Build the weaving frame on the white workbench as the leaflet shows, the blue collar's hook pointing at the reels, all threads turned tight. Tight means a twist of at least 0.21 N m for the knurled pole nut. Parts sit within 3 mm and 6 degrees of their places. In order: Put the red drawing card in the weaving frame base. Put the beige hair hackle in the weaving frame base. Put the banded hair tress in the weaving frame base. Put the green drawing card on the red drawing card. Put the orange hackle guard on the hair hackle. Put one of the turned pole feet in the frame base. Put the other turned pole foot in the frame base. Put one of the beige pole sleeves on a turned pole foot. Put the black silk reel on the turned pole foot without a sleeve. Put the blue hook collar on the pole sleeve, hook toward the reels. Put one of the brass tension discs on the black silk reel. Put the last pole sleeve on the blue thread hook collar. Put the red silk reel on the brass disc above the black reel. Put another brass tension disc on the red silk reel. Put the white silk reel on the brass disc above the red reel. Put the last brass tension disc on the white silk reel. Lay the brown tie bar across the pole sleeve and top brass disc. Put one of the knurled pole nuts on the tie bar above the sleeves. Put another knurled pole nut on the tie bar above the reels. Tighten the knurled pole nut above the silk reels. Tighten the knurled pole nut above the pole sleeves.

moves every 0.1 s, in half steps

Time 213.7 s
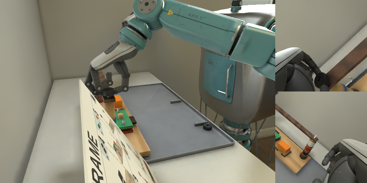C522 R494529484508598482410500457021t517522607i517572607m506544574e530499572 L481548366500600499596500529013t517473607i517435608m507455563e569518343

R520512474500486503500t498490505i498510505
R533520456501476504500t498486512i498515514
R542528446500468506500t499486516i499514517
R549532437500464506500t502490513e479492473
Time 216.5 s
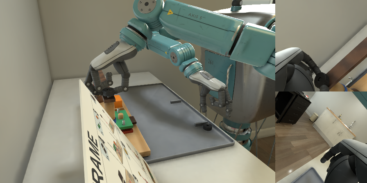C522 R563575397515597482557477422049t515503624i515590626m506544574e513527487 L481548366500600499596500529013t516473607i517435608m507455563e569518343

R517534480497488500500e521568481
R505522493e510536496
Re503512500
hold
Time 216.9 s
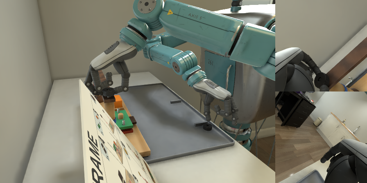C522 R566580393517597481563475427049t515503624i515590626m506544574e516536485 L481548366500600499596500529013t516473607i517435608m507455563e569518343

hold
R499512499
R497524497e508526500
R499528499e510534502
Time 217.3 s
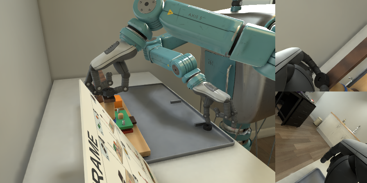C522 R566583393517597481563475427049t515503624i515590626m506544574e516538485 L481548366500600499596500529013t516473607i517435608m507455563e569518343

R499522499e508530503
R493512498e504516502
R487510498e504510502
R479510495
